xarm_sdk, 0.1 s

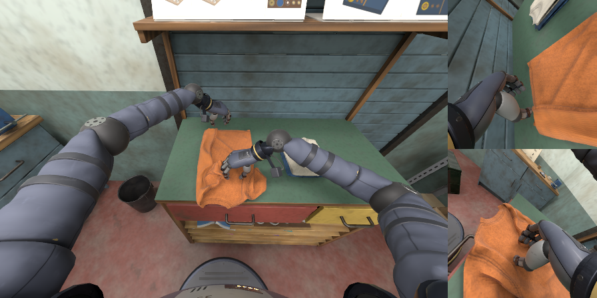R 451 -42 832, 0 12 -99, 3 99 12, 37, tips 15 21 124, 21 73 125, 4 73 125, -12 73 122, -28 75 109. L 728 20 881, 29 6 -96, -30 95 -3, 41, tips 15 -19 124, 21 -75 125, 4 -75 125, -13 -75 122, -28 -77 109. Base. Head 0 47. Camera 130 0 1332, 68 0 -73, 0 -100 0
right.set_servo_cartesian([450.8, -42.3, 831.8, 173.1, 0.0, 178.5])
right.set_gripper_position(325)
right.move_thumb(14.7, 21.2, 124.1)
right.move_index(21.4, 72.8, 124.9)
right.move_middle(3.7, 72.9, 125.2)
right.move_ring(-12.4, 73.1, 121.9)
right.move_little(-27.7, 75.2, 109.3)
left.set_servo_cartesian([728.0, 19.7, 880.7, -178.4, 17.2, -162.3])
left.set_gripper_position(365)
left.move_thumb(15.0, -18.9, 124.4)
left.move_index(20.9, -75.2, 125.4)
left.move_middle(4.1, -75.1, 125.3)
left.move_ring(-12.5, -75.3, 121.5)
left.move_little(-27.8, -77.2, 109.3)
base.move(0.0, 0.0, 0.0)
head.move(-0.1, 47.0)

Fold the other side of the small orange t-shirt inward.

right.set_servo_cartesian([450.9, -51.9, 832.5, 175.1, 0.0, 178.0])
right.set_gripper_position(339)
right.move_thumb(14.8, 20.8, 124.1)
right.move_index(21.4, 73.8, 124.9)
right.move_middle(3.7, 73.9, 125.2)
right.move_ring(-12.4, 74.1, 121.9)
right.move_little(-27.6, 75.3, 109.3)
left.set_gripper_position(368)
left.move_thumb(15.1, -18.6, 124.4)
left.move_index(20.9, -74.4, 125.4)
left.move_middle(4.1, -74.5, 125.2)
left.move_ring(-12.5, -74.7, 121.5)
left.move_little(-27.7, -76.8, 109.3)
base.move(-0.1, 0.0, 0.0)
